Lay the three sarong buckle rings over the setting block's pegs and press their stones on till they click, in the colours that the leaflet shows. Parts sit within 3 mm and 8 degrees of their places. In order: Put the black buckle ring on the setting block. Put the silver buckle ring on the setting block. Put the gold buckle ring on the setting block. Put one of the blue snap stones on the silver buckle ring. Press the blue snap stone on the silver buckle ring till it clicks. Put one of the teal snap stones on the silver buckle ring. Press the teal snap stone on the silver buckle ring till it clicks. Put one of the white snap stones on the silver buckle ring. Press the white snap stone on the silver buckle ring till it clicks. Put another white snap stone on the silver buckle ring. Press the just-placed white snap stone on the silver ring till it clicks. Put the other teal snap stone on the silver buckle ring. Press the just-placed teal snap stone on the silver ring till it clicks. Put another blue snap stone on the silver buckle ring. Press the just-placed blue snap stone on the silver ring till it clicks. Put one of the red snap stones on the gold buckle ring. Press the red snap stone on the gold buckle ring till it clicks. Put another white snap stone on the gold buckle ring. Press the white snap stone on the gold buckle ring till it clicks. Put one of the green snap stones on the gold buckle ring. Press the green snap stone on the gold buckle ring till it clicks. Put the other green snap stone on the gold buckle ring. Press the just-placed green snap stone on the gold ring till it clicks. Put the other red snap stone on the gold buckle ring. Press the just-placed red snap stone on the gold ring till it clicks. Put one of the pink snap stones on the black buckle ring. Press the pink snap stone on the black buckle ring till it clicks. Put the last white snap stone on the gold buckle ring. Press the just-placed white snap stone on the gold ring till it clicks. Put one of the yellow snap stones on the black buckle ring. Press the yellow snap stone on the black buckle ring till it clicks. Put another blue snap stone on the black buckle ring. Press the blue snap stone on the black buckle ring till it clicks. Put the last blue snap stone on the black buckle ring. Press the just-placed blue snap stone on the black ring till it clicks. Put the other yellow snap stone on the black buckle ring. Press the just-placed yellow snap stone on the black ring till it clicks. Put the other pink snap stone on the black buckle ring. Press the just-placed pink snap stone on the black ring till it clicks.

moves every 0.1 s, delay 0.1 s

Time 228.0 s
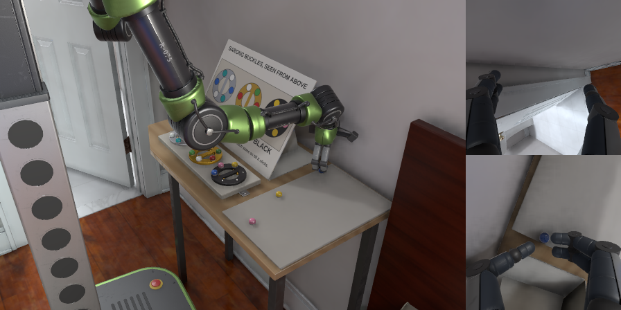C533 R562680517500600500463500407022t500479630i512519631m488519631e480612458 L424622704508566575516573434126t500575645i512426647m488426647e408602593

R499504499
R500508499
R500512499
R500512499t500505500i500496500m500496500
R499511499i500495500m500495500
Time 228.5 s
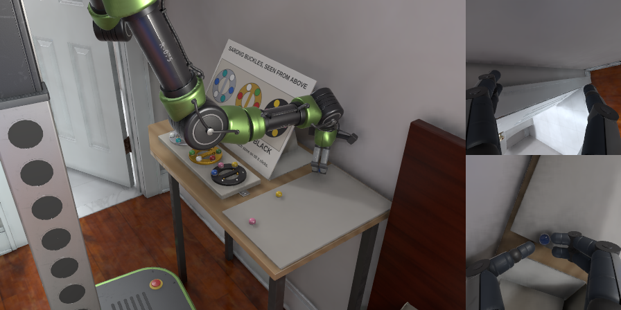C533 R562683517500600500463500407022t500480630i512519631m488519631e481612458 L424622704508566575516573434126t500575645i512426647m488426647e408602593

R500507499t500505500i500495500m500495500
R500504499t500505500i500495500m500495500
R500502499t500505500i500495500m500495500
Rt500505500i500495500m500495500
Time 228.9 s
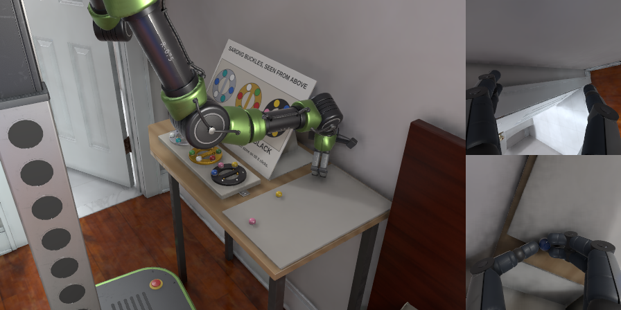C533 R562685517501600500463500407009t500486630i512512631m488513631e482611459 L424622704508566575516573434126t500575645i512426647m488426647e408602593

Rt500501499i500499499m500499499
Rt500502498
R499502498500500501500
hold
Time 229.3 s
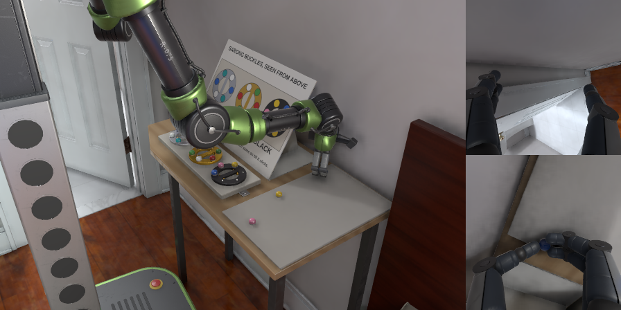C533 R562685517501600500463500407009t500487629i512512630m488513630e482611459 L424622704508566575516573434126t500575645i512426647m488426647e408602593

hold
hold
R499494498
R498487497500499500500
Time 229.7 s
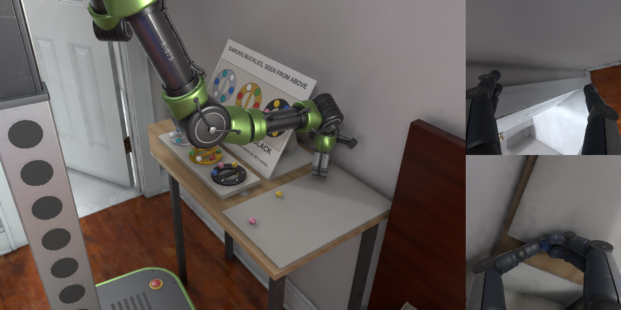C533 R562685517500600500463500407009t500487629i512512630m488513630e482611459 L424622704508566575516573434126t500575645i512426647m488426647e408602593

R496476493500496500500
R493469486500491500500
R488470477500485500500
R484476470500481500500
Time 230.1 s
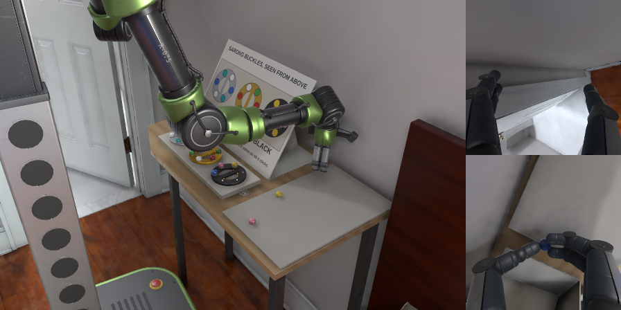C533 R560677513500600500471500404009t500487629i512512630m488513630e479613456 L424622704508566575516573434126t500575645i512426647m488426647e408602593

R481485466500478500500
R481491465500477500500
R481496464500476500500
R479499465500476501500
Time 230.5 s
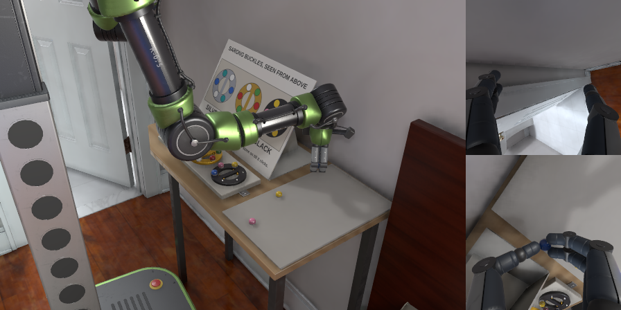C533 R553673501501600500499500400009t500487629i512512630m488513630e473615451 L424622704508566575516573434126t500575645i512426647m488426647e408602593

R476499468500476501500
R471500472500476501500
R468499479499476500500
R464500486500476500500
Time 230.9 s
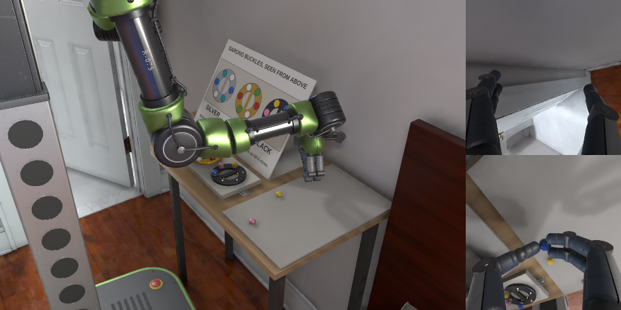C533 R546673493500600500523500403009t500487629i512512630m488513630e467616448 L424622704508566575516573434126t500575645i512426647m488426647e408602593

R462500495500476500500
R461500503500477501500
R462500509499477501500
R463500514499477501500
